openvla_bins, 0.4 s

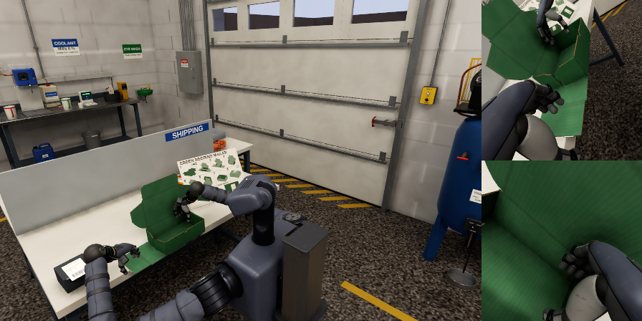R -303 300 1523, 2 93 38, -82 -20 54, 60, tips 15 9 124, 21 84 125, 4 84 125, -13 85 121, -27 86 109. L -461 433 1215, 7 82 57, -26 57 -78, 65, tips 15 -8 124, 21 -92 125, 4 -85 125, -13 -95 121, -28 -97 106. Base. Camera 1739, -2 -92 -38

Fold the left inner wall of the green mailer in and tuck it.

125 150 135 128 146 135 159 128 128 128 128 128 128 128 128 128 128 128 128 128 128 128 122 170 90 154 110 112 167 128 128 128 128 131 128 128 128 128 128 134 128 129 134 130 128 128 128
